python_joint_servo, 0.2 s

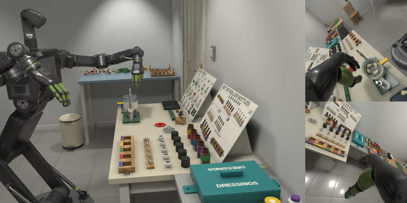R joints 120 99 -92 122 -94 82 -156, 364 -423 314, -1 0 -100, 100 0 -1, 96, tips 15 -12 123, 21 106 124, 4 106 125, -13 107 122, -28 104 102. L joints 71 56 -56 77 108 -87 -61, 506 304 216, -1 -1 -100, -16 99 0, 20, tips 15 -29 125, 24 -64 125, 6 -64 125, -10 -40 66, -22 -39 60. Torso joints 437. Base. Camera 935 -1359 597, -18 94 -28, 98 18 -3
right.servo_j([2.088, 1.721, -1.600, 2.135, -1.636, 1.433, -2.723])
right.gripper.move(0.096)
right.move_thumb(0.015, -0.012, 0.123)
right.move_index(0.021, 0.106, 0.124)
right.move_middle(0.004, 0.106, 0.125)
right.move_ring(-0.013, 0.107, 0.122)
right.move_little(-0.028, 0.104, 0.102)
left.servo_j([1.235, 0.972, -0.978, 1.339, 1.893, -1.526, -1.064])
left.gripper.move(0.020)
left.move_thumb(0.015, -0.029, 0.125)
left.move_index(0.024, -0.064, 0.125)
left.move_middle(0.006, -0.064, 0.125)
left.move_ring(-0.010, -0.040, 0.066)
left.move_little(-0.022, -0.039, 0.060)
torso.move(0.437)
base.move(0.000, 0.000, 0.000)

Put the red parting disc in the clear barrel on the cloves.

right.servo_j([2.089, 1.748, -1.601, 2.125, -1.628, 1.427, -2.756])
left.servo_j([1.238, 0.975, -0.979, 1.376, 1.889, -1.518, -1.032])
left.move_thumb(0.016, -0.028, 0.125)
left.move_middle(0.006, -0.065, 0.125)
left.move_little(-0.021, -0.039, 0.059)
base.move(0.011, 0.019, 0.002)
